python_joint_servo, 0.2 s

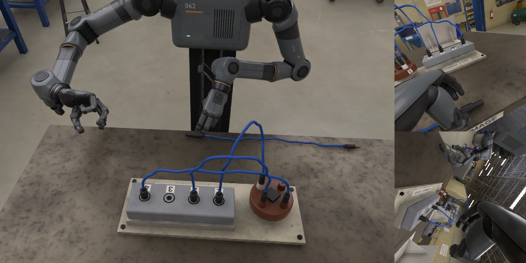R joints 1 66 -10 92 -24 57 3, 572 -300 227, 89 43 -17, -42 90 10, 38, tips 17 20 124, 26 74 125, 6 74 125, -13 40 67. L joints -7 31 -61 138 -21 -73 73, 354 -7 60, 7 -36 -93, -100 -2 -6, 38, tips 16 -20 123, 26 -75 125, 6 -74 125, -13 -40 67. Torso joints 644. Base. Camera 1186 77 856, -70 -8 -71, -11 99 0
right.servo_j([0.014, 1.157, -0.183, 1.598, -0.418, 0.989, 0.058])
right.gripper.move(0.038)
right.move_thumb(0.017, 0.020, 0.124)
right.move_index(0.026, 0.074, 0.125)
right.move_middle(0.006, 0.074, 0.125)
right.move_ring(-0.013, 0.040, 0.067)
left.servo_j([-0.115, 0.534, -1.057, 2.402, -0.364, -1.280, 1.274])
left.gripper.move(0.038)
left.move_thumb(0.016, -0.020, 0.123)
left.move_index(0.026, -0.075, 0.125)
left.move_middle(0.006, -0.074, 0.125)
left.move_ring(-0.013, -0.040, 0.067)
torso.move(0.644)
base.move(0.000, 0.000, 0.000)

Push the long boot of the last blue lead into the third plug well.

right.move_ring(-0.013, 0.040, 0.066)
left.servo_j([-0.113, 0.533, -1.048, 2.360, -0.353, -1.230, 1.281])
left.gripper.move(0.039)
left.move_index(0.026, -0.075, 0.124)
base.move(0.000, 0.000, -0.001)
